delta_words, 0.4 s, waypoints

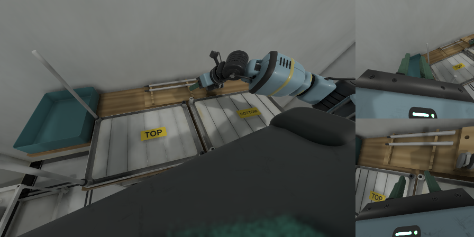R 91 379 462, -49 76 42, 80 20 57, 50. L -494 -33 48, 0 34 94, 89 43 -16, 26. Base. Head -23 54. Camera 524, 0 81 58, 100 0 0

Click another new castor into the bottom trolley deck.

R right 88 down 23 away 70 tipnear 5 cw 16 tipright 12 L right 0 B500500500
